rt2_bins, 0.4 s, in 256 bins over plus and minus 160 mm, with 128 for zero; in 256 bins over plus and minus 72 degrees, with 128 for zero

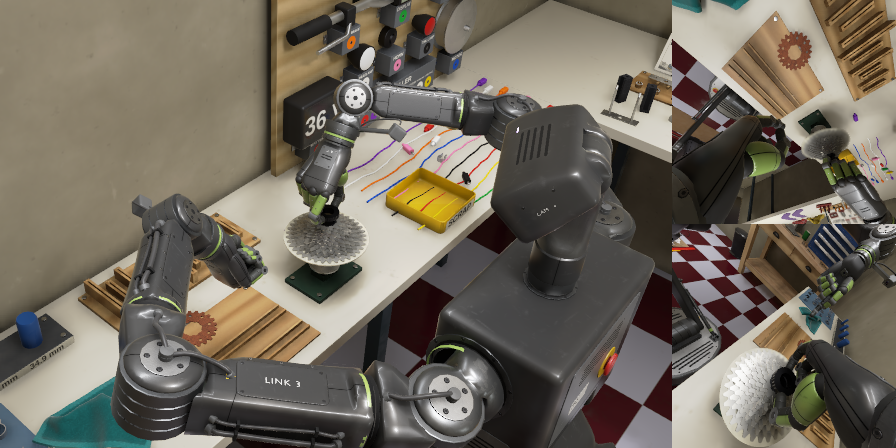R 495 -137 147, -1 -1 -100, -17 99 0, 21, tips 17 22 106, 17 71 107, 6 45 62, -10 42 56, -22 42 51. L 467 66 225, -3 -98 -20, 11 -21 97, 0, tips 32 -78 94, 29 -110 121, 5 -40 64, -10 -37 59, -22 -38 55. Base. Camera -211 768 1067, 47 -62 -63, -77 -64 5

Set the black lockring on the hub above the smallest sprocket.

0 128 129 123 128 128 128 240 128 128 128 128 128 128 128 128 128 128 128 128 128 128 128 128 128 128 128 128 128 255 128 128 128 128 128 128 128 128 128 128 128 128 128 128 128 128 128 128
